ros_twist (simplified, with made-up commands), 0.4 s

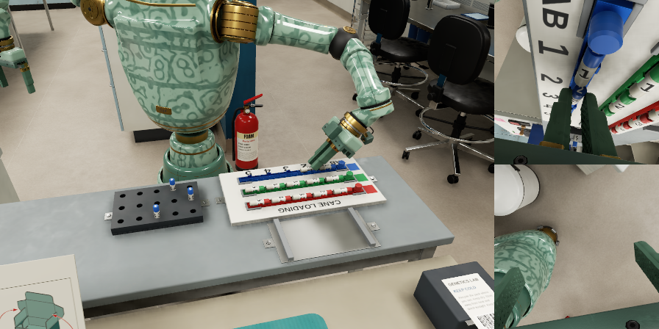R 319 -431 966, 0 0 -100, 0 -100 0, 110. L 260 534 891, 38 -54 -75, 82 57 0, 11. Base. Camera 1077 692 1457, -75 -32 -57, -39 92 0

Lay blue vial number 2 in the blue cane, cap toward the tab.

right_twist: {linear: {x: 0.000, y: 0.000, z: 0.000}, angular: {x: 0.00, y: 0.00, z: 0.00}}
right_gripper: {position: 0.110}
left_twist: {linear: {x: 0.003, y: -0.005, z: -0.013}, angular: {x: 0.00, y: 0.00, z: 0.00}}
left_gripper: {position: 0.000}
cmd_vel: {linear: {x: 0.000, y: 0.000}, angular: {z: 0.000}}
